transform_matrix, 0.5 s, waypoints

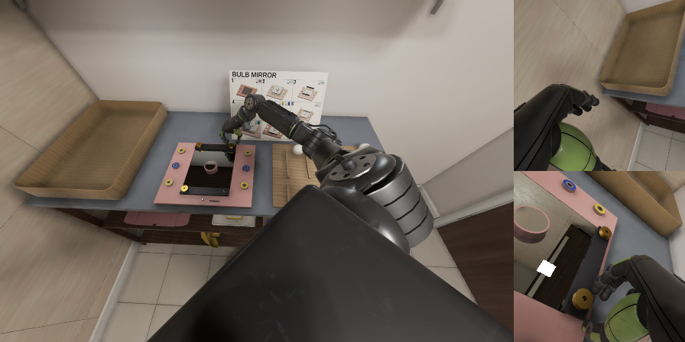R 560 -363 44, 0 1 -100, 78 63 0, 33, tips 15 23 124, 24 71 125, 6 71 125, -10 40 67, -21 39 60. L 443 273 450, 0 0 -100, -100 0 0, 96, tips 15 12 123, 21 -106 124, 4 -106 125, -13 -107 122, -28 -104 102. Base. Head -44 55. Camera 75 -50 618, 41 -40 -82, -69 -72 0
right matrix: -0.631 0.776 -0.001 0.560 0.776 0.631 0.009 -0.363 0.008 0.005 -1.000 0.044; gripper: 0.033; thumb: 0.015 0.023 0.124; index: 0.024 0.071 0.125; middle: 0.006 0.071 0.125; ring: -0.010 0.040 0.067; little: -0.021 0.039 0.060
left matrix: 0.001 -1.000 -0.003 0.443 -1.000 -0.001 -0.001 0.273 0.001 0.003 -1.000 0.450; gripper: 0.096; thumb: 0.015 0.012 0.123; index: 0.021 -0.106 0.124; middle: 0.004 -0.106 0.125; ring: -0.013 -0.107 0.122; little: -0.028 -0.104 0.102
base: 0.000 0.000 0.000
head: -0.768 0.961

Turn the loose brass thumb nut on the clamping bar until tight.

right matrix: -0.641 0.768 0.004 0.538 0.768 0.641 0.007 -0.331 0.003 0.008 -1.000 0.044; thumb: 0.016 0.023 0.124; middle: 0.007 0.070 0.125; ring: -0.010 0.040 0.066; little: -0.021 0.039 0.059
left matrix: 0.000 -1.000 -0.002 0.441 -1.000 0.000 -0.001 0.272 0.001 0.002 -1.000 0.450
base: 0.000 0.000 -0.001
head: -0.765 0.961
